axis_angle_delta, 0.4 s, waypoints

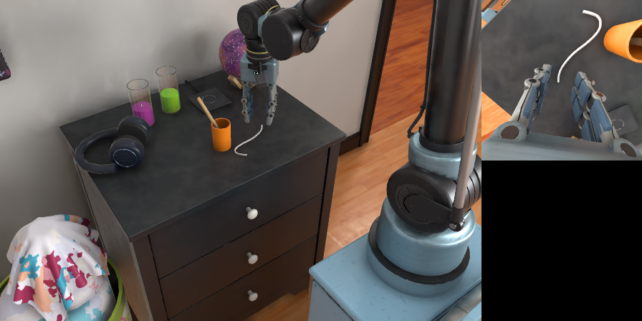R 735 61 56, -1 0 -100, 73 68 0, 42. Camera -69 636 740, 64 -41 -65, -55 -83 -2

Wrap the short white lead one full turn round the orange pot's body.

position: 0.5 -0.2 0.0; rotation: -0.04 -0.10 0.99 4.0
